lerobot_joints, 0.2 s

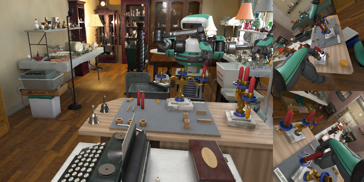R joints 112 16 -88 90 76 -77 48, 504 70 338, 7 -10 -99, 90 43 2, 14, tips 16 31 124, 23 62 125, 6 58 125, -10 43 56, -22 42 50. L joints 108 80 -77 85 117 -95 -44, 422 414 372, -2 3 -100, -53 85 4, 76, tips 15 -1 124, 24 -92 125, 6 -93 125, -10 -40 66, -21 -39 59. Torso joints 346. Base. Camera 1972 -55 609, -92 -22 -32, -23 97 0
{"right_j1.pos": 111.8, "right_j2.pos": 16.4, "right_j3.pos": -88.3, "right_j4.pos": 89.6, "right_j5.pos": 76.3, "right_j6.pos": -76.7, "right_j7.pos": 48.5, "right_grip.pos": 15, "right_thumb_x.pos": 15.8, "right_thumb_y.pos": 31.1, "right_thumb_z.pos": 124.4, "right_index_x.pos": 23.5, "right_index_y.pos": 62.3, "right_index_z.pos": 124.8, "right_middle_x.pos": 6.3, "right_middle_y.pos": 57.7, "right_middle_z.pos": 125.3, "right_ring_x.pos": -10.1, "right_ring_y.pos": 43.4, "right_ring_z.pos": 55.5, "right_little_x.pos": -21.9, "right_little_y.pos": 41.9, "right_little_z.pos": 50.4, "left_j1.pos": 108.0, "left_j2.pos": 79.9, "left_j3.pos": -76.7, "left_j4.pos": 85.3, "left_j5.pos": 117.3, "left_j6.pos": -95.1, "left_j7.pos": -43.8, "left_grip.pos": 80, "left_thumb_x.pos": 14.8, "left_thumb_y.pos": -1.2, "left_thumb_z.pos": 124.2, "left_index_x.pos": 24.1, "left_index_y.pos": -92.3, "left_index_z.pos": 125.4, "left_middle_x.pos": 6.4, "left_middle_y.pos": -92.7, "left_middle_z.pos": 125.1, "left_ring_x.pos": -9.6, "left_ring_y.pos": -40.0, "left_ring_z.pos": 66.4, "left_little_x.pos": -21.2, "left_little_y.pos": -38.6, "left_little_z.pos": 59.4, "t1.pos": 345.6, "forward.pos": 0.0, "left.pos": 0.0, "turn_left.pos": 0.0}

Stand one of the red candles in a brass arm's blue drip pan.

{"right_j1.pos": 111.0, "right_j2.pos": 16.7, "right_j3.pos": -88.8, "right_j4.pos": 90.2, "right_j5.pos": 75.6, "right_j6.pos": -76.1, "right_j7.pos": 48.9, "right_grip.pos": 0, "right_thumb_x.pos": 15.9, "right_thumb_y.pos": 51.1, "right_thumb_z.pos": 117.4, "right_index_x.pos": 21.9, "right_index_y.pos": 52.9, "right_index_z.pos": 121.8, "right_middle_x.pos": 5.4, "right_middle_y.pos": 47.7, "right_middle_z.pos": 119.4, "right_ring_x.pos": -10.4, "right_ring_y.pos": 42.9, "right_ring_z.pos": 55.8, "right_little_x.pos": -21.5, "right_little_y.pos": 41.9, "right_little_z.pos": 50.4, "left_j1.pos": 108.0, "left_j2.pos": 79.7, "left_j3.pos": -76.7, "left_j4.pos": 85.0, "left_j5.pos": 117.3, "left_j6.pos": -95.1, "left_j7.pos": -43.8, "left_grip.pos": 79, "left_thumb_x.pos": 15.0, "left_thumb_y.pos": -1.5, "left_thumb_z.pos": 124.2, "left_index_x.pos": 24.2, "left_index_y.pos": -92.2, "left_index_z.pos": 125.5, "left_middle_x.pos": 6.4, "left_middle_y.pos": -93.3, "left_middle_z.pos": 125.1, "left_ring_x.pos": -9.6, "left_ring_y.pos": -39.9, "left_ring_z.pos": 65.7, "left_little_x.pos": -20.7, "left_little_y.pos": -38.6, "left_little_z.pos": 58.9, "t1.pos": 345.4, "forward.pos": -0.1, "left.pos": 0.0, "turn_left.pos": 0.0}
